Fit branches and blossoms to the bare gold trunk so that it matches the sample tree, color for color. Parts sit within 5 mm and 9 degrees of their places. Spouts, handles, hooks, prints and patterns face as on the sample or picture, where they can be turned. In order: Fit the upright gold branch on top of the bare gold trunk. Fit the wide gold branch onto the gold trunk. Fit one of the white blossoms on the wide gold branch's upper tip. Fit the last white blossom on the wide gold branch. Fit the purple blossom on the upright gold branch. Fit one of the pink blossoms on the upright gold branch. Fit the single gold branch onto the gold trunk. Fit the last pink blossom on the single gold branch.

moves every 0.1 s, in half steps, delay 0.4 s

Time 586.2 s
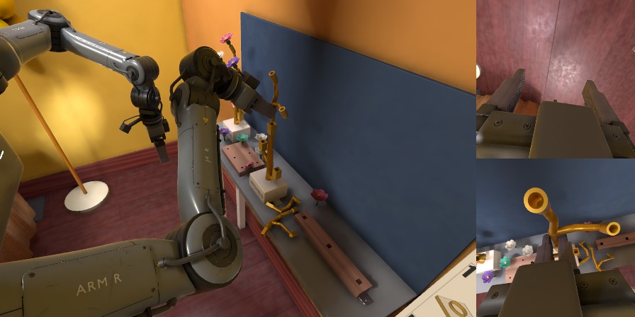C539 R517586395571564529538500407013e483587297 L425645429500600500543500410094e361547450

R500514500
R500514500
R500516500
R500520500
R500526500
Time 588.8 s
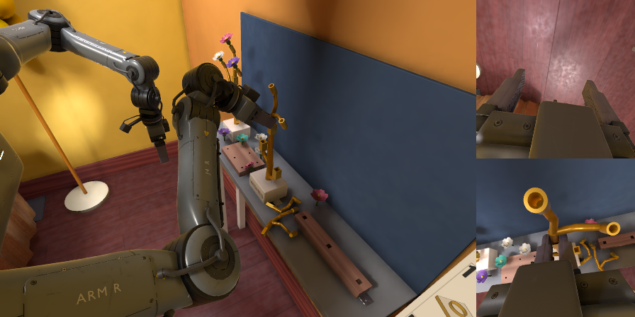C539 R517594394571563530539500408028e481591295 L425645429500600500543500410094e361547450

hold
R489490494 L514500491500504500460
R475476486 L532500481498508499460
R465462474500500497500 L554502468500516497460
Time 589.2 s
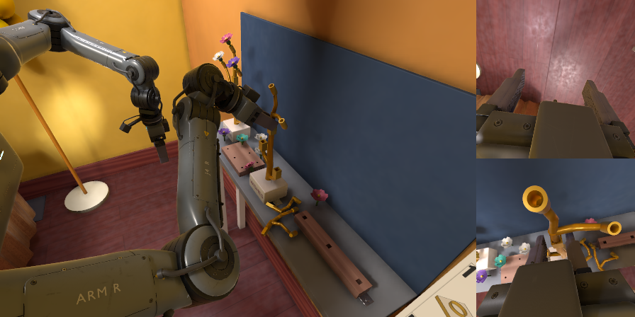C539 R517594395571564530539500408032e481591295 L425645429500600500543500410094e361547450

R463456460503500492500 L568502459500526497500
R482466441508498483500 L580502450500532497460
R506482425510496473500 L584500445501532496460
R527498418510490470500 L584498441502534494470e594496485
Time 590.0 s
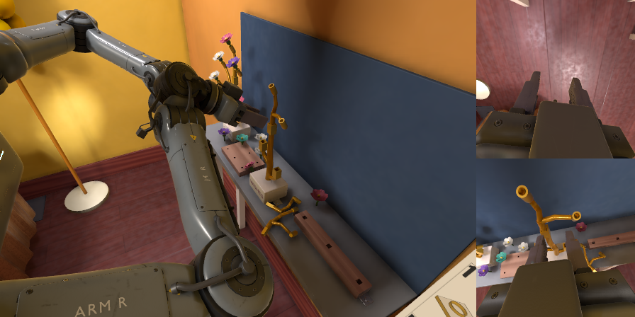C539 R510584381578552535541500409032e494582282 L445645416503600499519499402041e384548449

R536518435496472489500e446578362 L565492446506528495500
R534518441495474494500e433576382 L558492453506526495500
R532520447492478497500 L551494458506524495500
R533520450490478500500 L550494460506522495500
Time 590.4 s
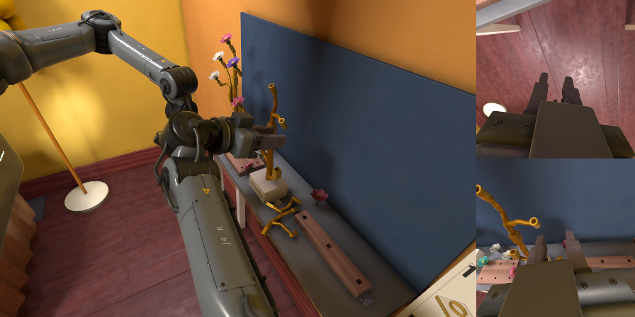C539 R519586363580535549554494416032e501577253 L463644403508600501492501400026e403547443

R536520445490476503500e470496430 L555490456508524493500e554488461
R542528431487474508500e482466424 L564488445510528493500e564484448
R544532421484474511500e492442424 L571488436513530492500e570488437
R548532416485476514500 L573486432513530492500e570490430
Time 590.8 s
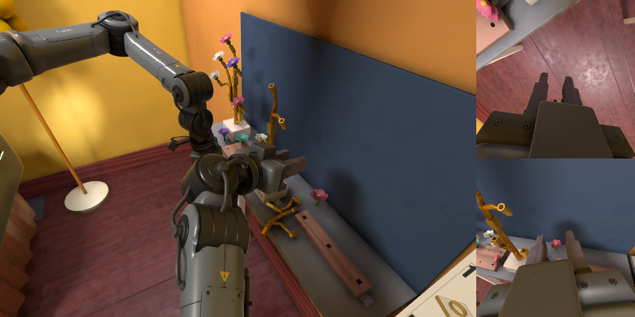C539 R527591348570534563570486430032e487592224 L477642390512599504470507405026e421547433

R548530419488482513500 L572486434516530492500
R549530422491488508500 L568486436518530493500
R548528423496494505500 L568488433519530494500
R546522425499498502500 L569488432520528493500
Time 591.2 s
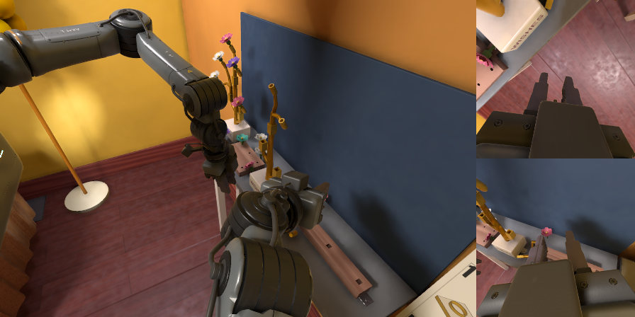C539 R535596335557542571581485444032e484585211 L490640379518598508453516413026e431544424

R540518437 L570492433520526493500e544490401
R528514456 L571502438521526496500
R516508475 L562522457518520496500
R506502489 L544546485510510497500
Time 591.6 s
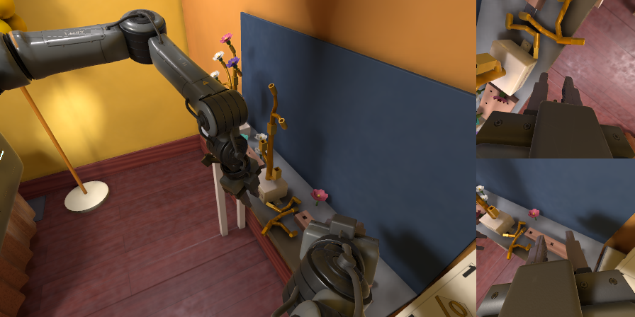C539 R545603317546551573587488453032e480575199 L505637364526595516436529429026e445543405

L526556509
L517548518
L510530510
R501500498 L505512504
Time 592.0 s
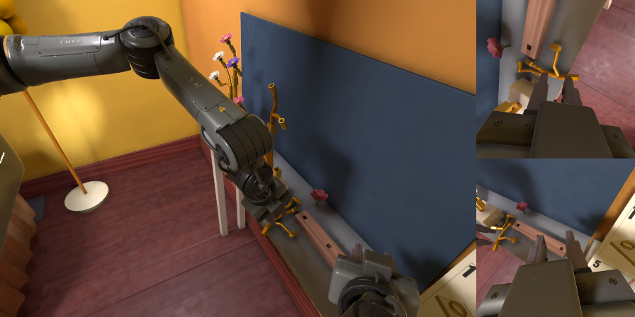C539 R552606306546551573588488454032e477571193 L520638351533591524425541448026e453543383

hold
hold
hold
L500510503
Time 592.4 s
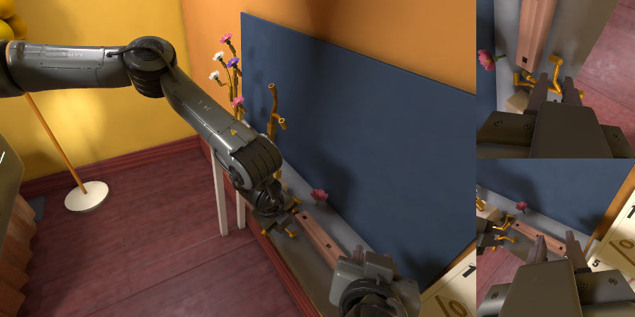C539 R551606306546551573588488453032e476571193 L525648352534591525425542449026e454551379

L505520504
L508526506503502500500
L510526507503502500474
L508524506500500500500
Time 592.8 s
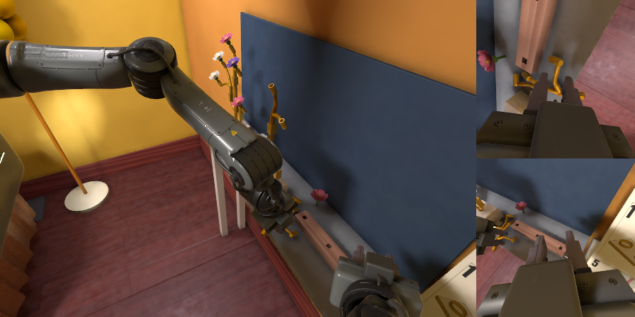C539 R552606305546551573588487453032e476571193 L525648353534591525425542449026e453551379

L506518505
hold
L502502501
hold
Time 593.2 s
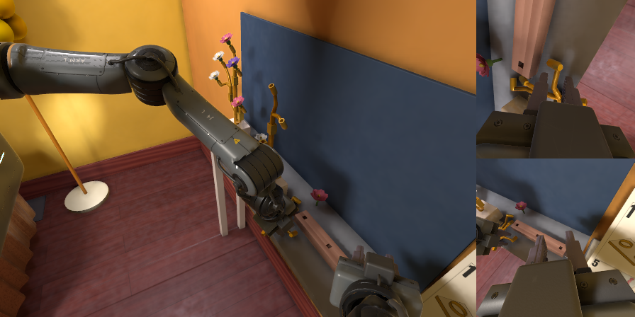C539 R552606305546551573588487453032e476571193 L526654354534590526425543450026e453555377

hold
hold
hold
R481498498503500502496 L497486498
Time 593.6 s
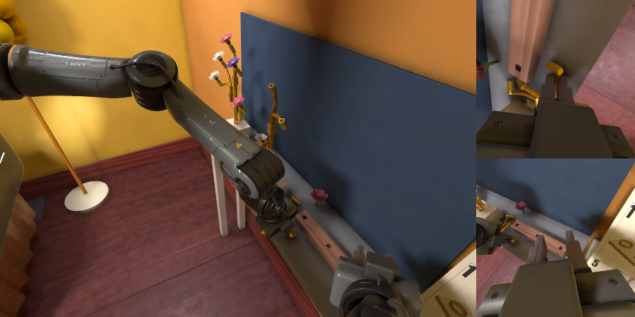C539 R552606305546551573588487453032e476571193 L527656355534591525425542450008e453556376

R461494496506498505500 L494468495
R442490491513496512500 L486456492492506501500
R430484487520494520500 L478452489483514502500
R427484488522492524500 L474452488477520500500
R430486490524490525500 L474456485473524500500
R436486489524490528500 L472460484473524500500
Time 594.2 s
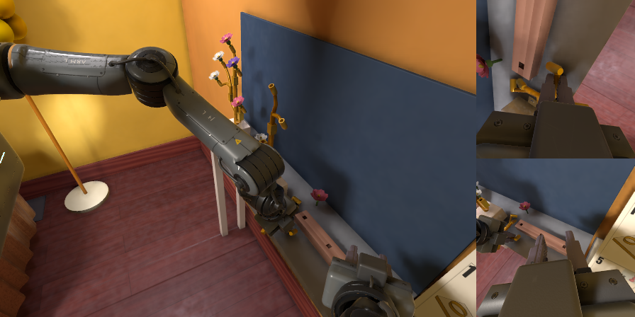C539 R547605305545550574588490454028e475569191 L527652354534591525425542450008e453554378

R438486489523490530500 L471462486473524500500
R443488490521488528500 L472462484473524500500
R443488492521488528500 L472462484472524497500
R445490494520488530500 L471464486472522497500
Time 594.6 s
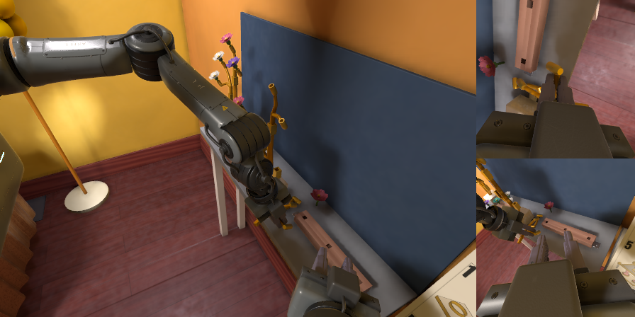C539 R532602303532544584590513459028e468556182 L521642351536593506418534455008e449546395

R446490495520488530500 L471464486472522497500e458500556
R447490498517486530500 L471464486472524494500
R447490500516484529500 L470464483472524494500
R448492503516484529500 L469466484472522494500
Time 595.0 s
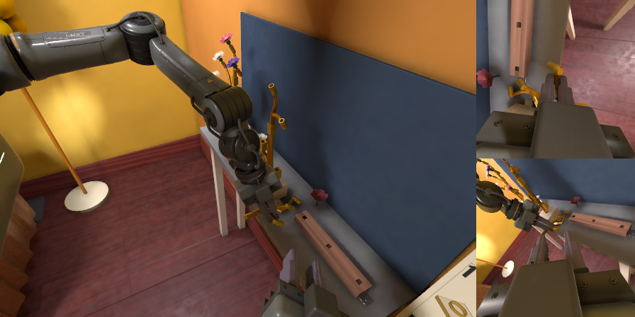C539 R518599301517534593587539470028e465543180 L515634348535591480411527464008e441544411

R448494506514484531500 L470462483472522494500
R449494512513484530500 L469462484473522492500e465510534
R453496520510486527500 L469462484472520491500e464506531
R465498526506490519500 L468462483472520491500e467514528
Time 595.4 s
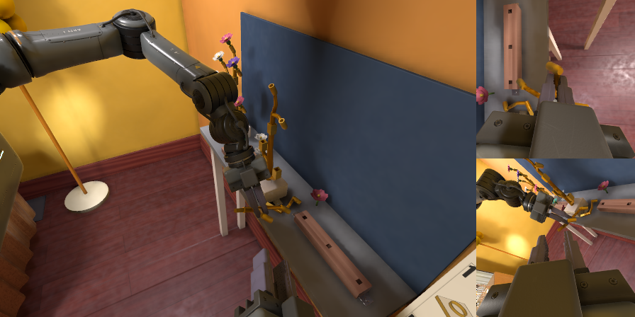C539 R506596300500523597578561486028e464540180 L508625345532583455406523475008e432545423

R478500529504492511500 L468462483473520490500
R488500519 L469460482473518490500
L467458480470518490500
L467456478470518490500
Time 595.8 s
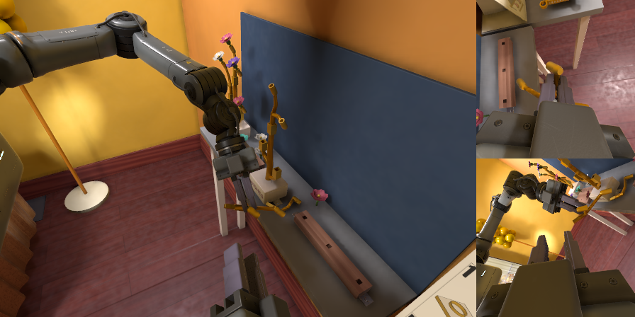C539 R495595303485511598563578501028e465545180 L501617341528570434404524486008e423547431

L464458478471518488500
L464456475472518487500
L462452471470516487500
L460452463471514488500e488522503
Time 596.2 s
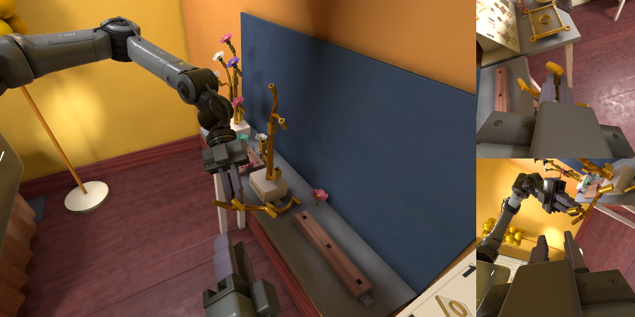C539 R492595307481508598559581505028e465552181 L494608337521552417405529494008e416551436

L461454458476512489500
L470464460485508494500
L481478468492504497500
L492488481
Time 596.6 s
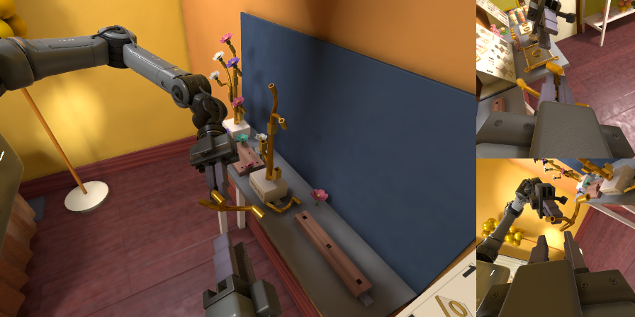C539 R492595307481508598559580505028e465551181 L485598332513530406407537499008e411557438

hold
hold
hold
hold
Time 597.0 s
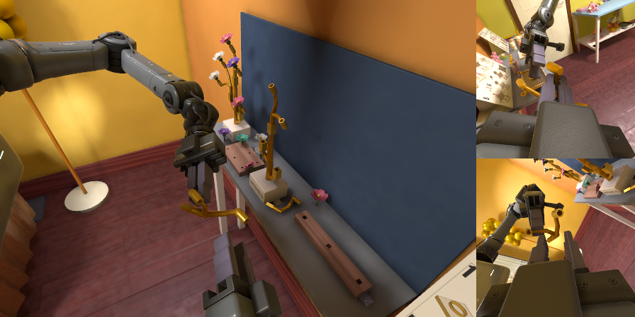C539 R492595307481508598559580505028e465551181 L478589323508517402409542500008e411560438

hold
L500502500
hold
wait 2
R498502516
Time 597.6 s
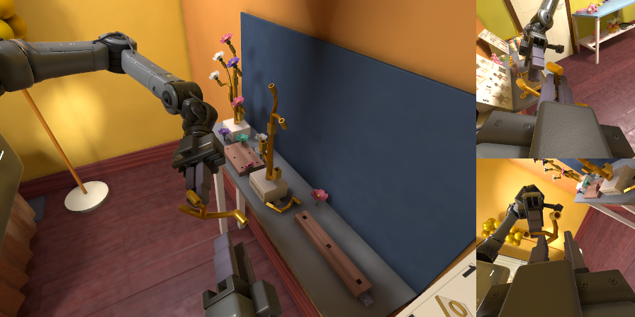C539 R492595307481508598559580505028e465551181 L478589323508517402409542500008e411560438

R494502535
R490502553
R488504559498500499472
R491504548
R493502532
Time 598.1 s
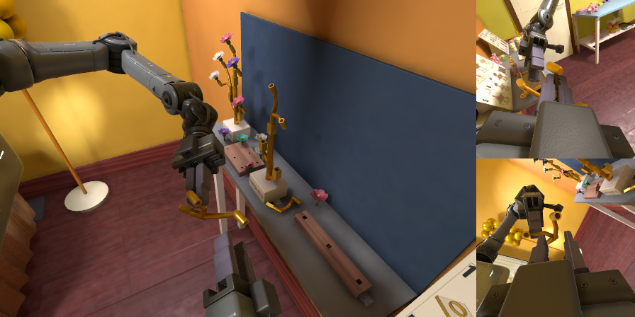C539 R492595308481508598559580505028e466553181 L478590322508517402409542500008e411560438

R496502515
hold
hold
hold
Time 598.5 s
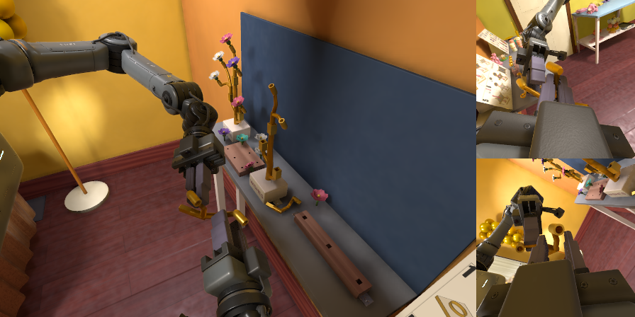C539 R490596320481509598559580504024e468567185 L478590323508517402409542500008e411560438

R499500502
hold
hold
L501498498498500499519
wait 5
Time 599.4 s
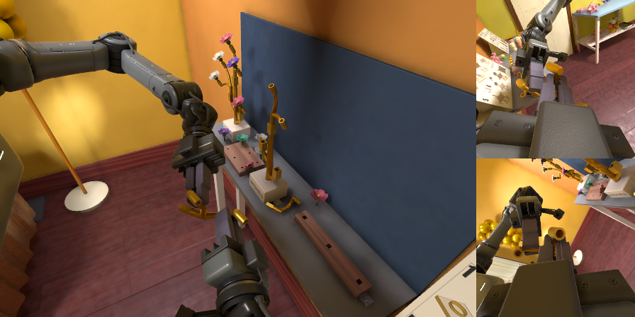C539 R490596322481509598560580504008e468569186 L478590323508517402409542500008e410560438

hold
hold
L498498516
L497494538
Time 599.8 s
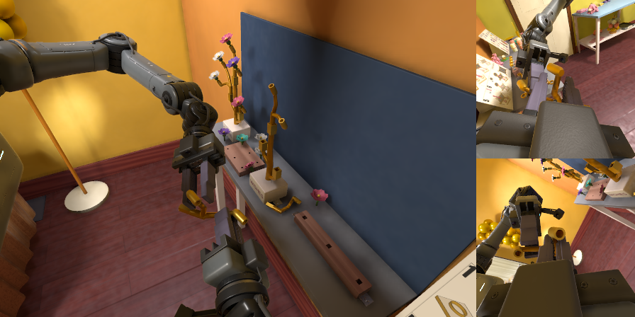C539 R489596322481509598560580504008e468569187 L478590323508517402409542500027e411560438

L493492562500496503500
L492492574502492507500
L495498566503482512500
L502502554504474518500
L505506544506470519500e450486517
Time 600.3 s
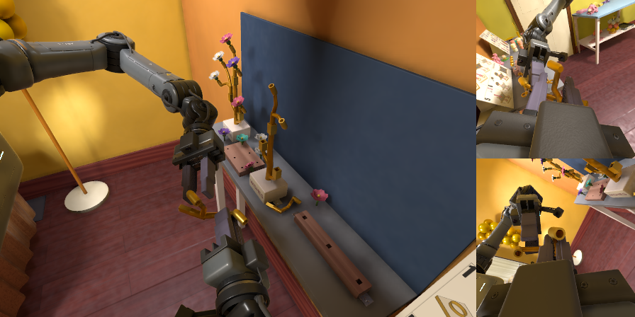C539 R490596322481509598560580504008e468569186 L478589327508517402409543499027e408559439

L507508540506468519539
L510508540503468520500
L510508537503470520500
L510510537503470520500
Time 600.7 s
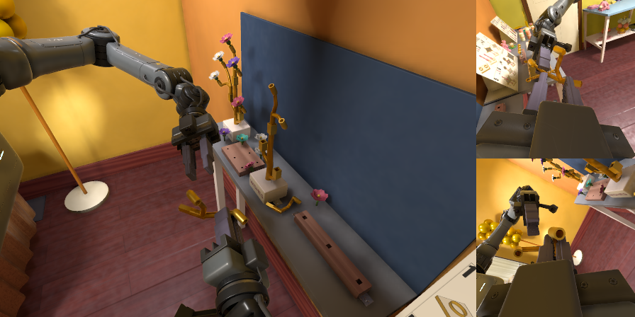C539 R489596322481509598560580504008e468569186 L477588341520520404407534488027e395557445

L511510538503468520500
L511512538503468520500
L511512538503470520500
L511512538501470518500
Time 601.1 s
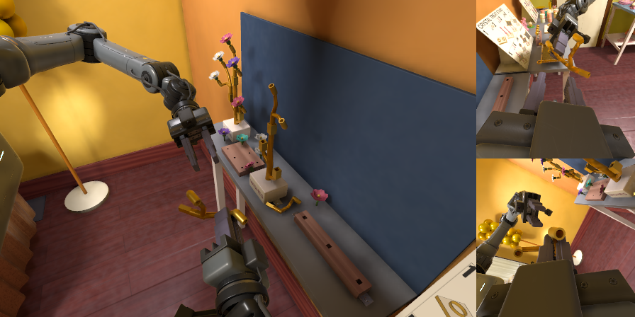C539 R489596322481509598560580504008e468569186 L479590350538528412408521467040e386555448

L510512540501468518500
L510514540503468520500
L512512541501468518500e492488501
L514514541501468518500e496488502
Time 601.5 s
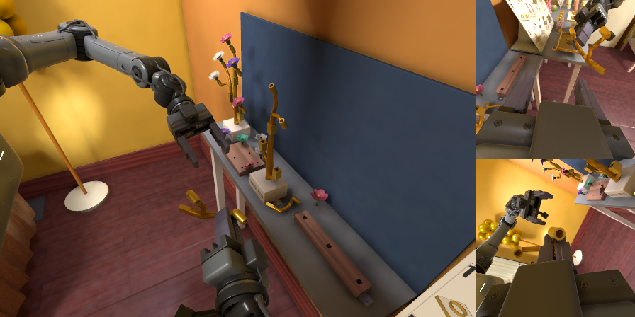C539 R489596322481509598560580504008e468569186 L482593358553537424416508446066e379554449

L513516542501468518500e502486501
L512514541501468518500e504490501
L512516541501468518500
L513516542501468518500
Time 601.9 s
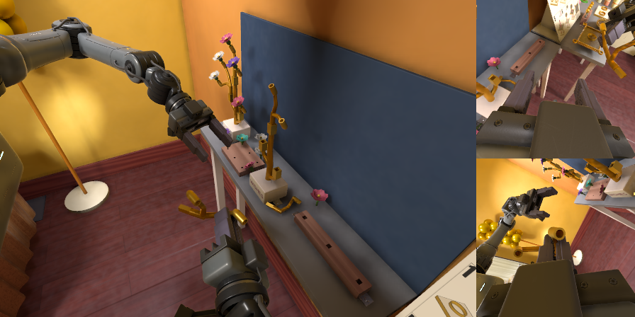C539 R489596322481509598560580504008e468569186 L485595368564546439432498427066e376552449

L514516545502468517500
L514518545502468517500
L512520547502468517500
L514520548502468517500
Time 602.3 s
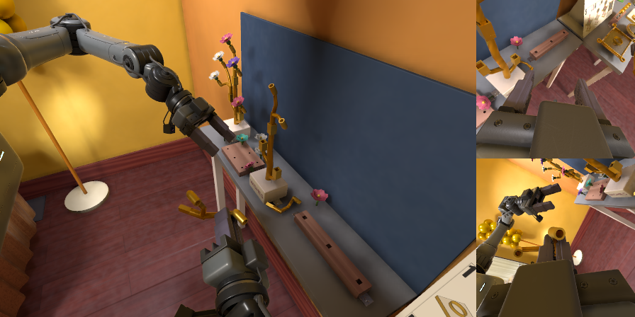C539 R489597322481509598559580504008e468569186 L487599377570557456453490412066e377550450

L514520548504466518500
L516520549504466518500
L516520549502468517500e543484490
L514522551504468515500
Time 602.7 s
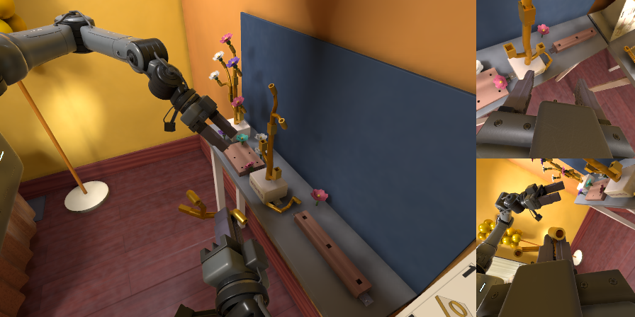C539 R489596322481509598560580504008e468569186 L491603387571566475478487403066e381549449

L515522554506466515500
L516524555506466515500
L519524554506466515500
L520526557508466516500
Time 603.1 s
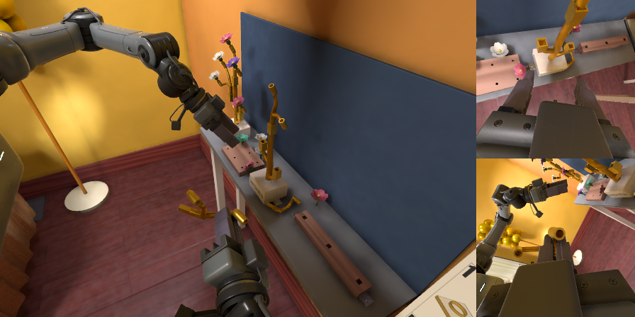C539 R489596322481509598560580504008e468569186 L494608398565576494504488401066e390546448

L518528559508468516500
L520530563509466514500
L522532567510466513500e558498469
L526536569512468511500e558502466
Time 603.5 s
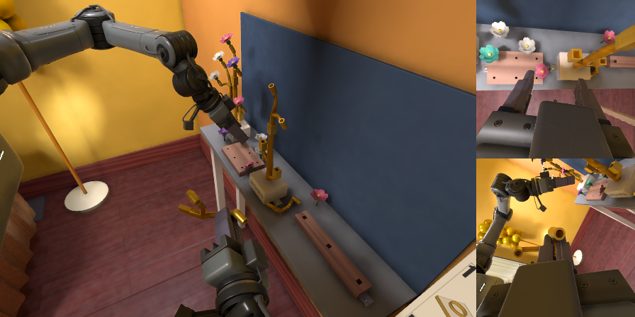C539 R489596322481509598560580504008e468569186 L498613410555582513531494405066e401545444

Re503494500 L528540573513468512500e563510460
L530546577513470512500
L534552578513474510500
L530560570509482504500
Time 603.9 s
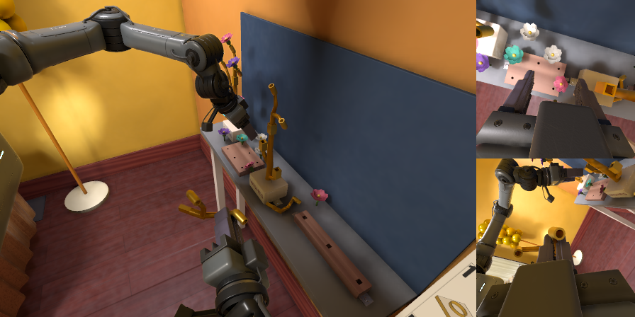C539 R489596322481509598560580504008e468569186 L503620424540586531554505416066e413545438

L522562557506492502500
L514554541
L511538526
L506520512
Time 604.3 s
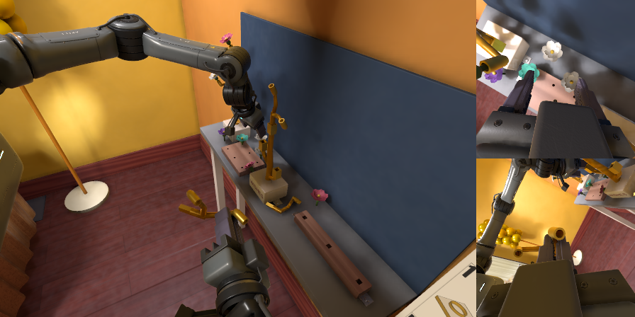C539 R490596322481509598560580504008e469568186 L510630441523585547571518432066e427549428

hold
hold
hold
L504510505
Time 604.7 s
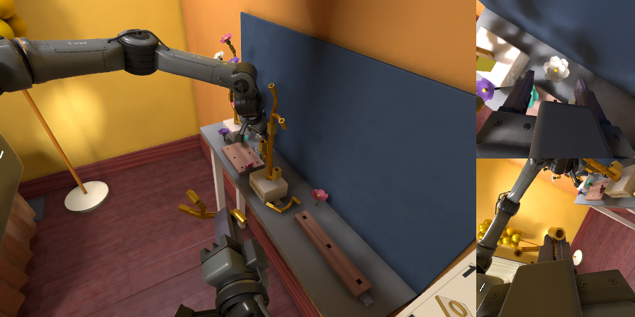C539 R489596322481509598560580504008e469568186 L514641451520584550573521435066e431556422

L506520512502500501500
L508528516
L510532517501500498497
L505528516
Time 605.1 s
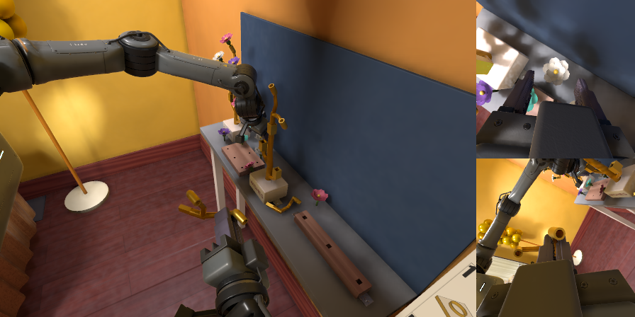C539 R489596322481509598560580504008e469568186 L514642451521584550573521435066e431556423

L504518511
L502510507
L500504503500502500497
hold
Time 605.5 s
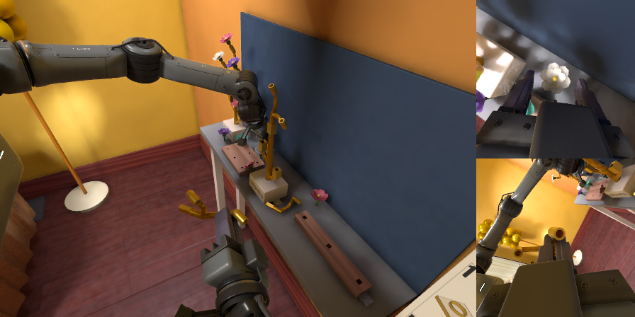C539 R490596322481509598560580504008e469568186 L516648454521584551573521435066e433560419

L500498500500500500497
hold
L501500498500500500497
L500500500
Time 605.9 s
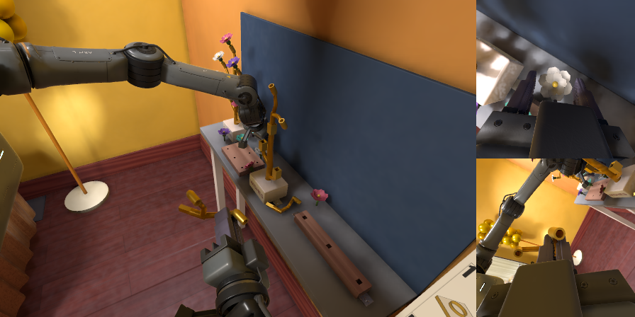C539 R489596322481509598560580504008e469568186 L517650456521583551573521435060e434562418

L500500500500500500497
hold
L500500500500500500497
hold
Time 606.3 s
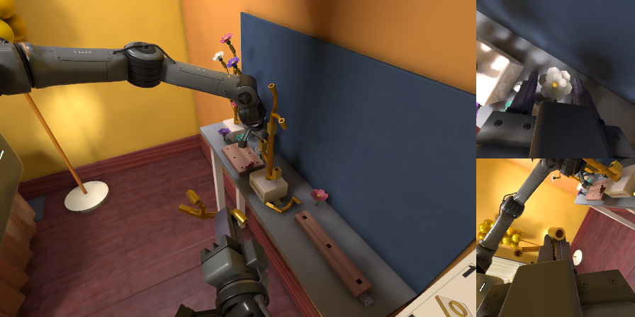C539 R489596322481509598560580504008e469568186 L517650456521583551573521435054e434562418

L500500500500500500497
hold
L500500500500500500497
hold
